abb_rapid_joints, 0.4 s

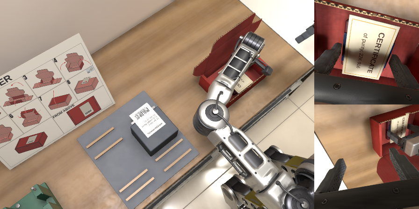R joints 79 64 -48 116 102 -96 49, 402 -224 201, 23 35 -91, -14 93 33, 79. L joints 93 8 -94 79 93 -87 73, 462 -18 43, 0 0 -100, -5 100 0, 87. Torso joints 377. Camera 201 541 1059, 31 -23 -92, -59 -81 1
T_ROB_R: MoveAbsJ [79.4,63.9,-47.7,116.3,102.5,-96.2,48.8], vmax, fine, tool0;
T_ROB_R: g_MoveTo 79.3;
T_ROB_L: MoveAbsJ [93.0,8.4,-94.0,79.2,93.5,-87.1,73.5], vmax, fine, tool0;
T_ROB_L: g_MoveTo 87.0;
Set_torso [377.0];

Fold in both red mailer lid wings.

T_ROB_R: MoveAbsJ [79.5,63.8,-47.8,116.3,102.5,-96.3,48.8], vmax, fine, tool0;
T_ROB_L: MoveAbsJ [97.5,9.7,-90.0,80.4,96.9,-92.5,73.7], vmax, fine, tool0;
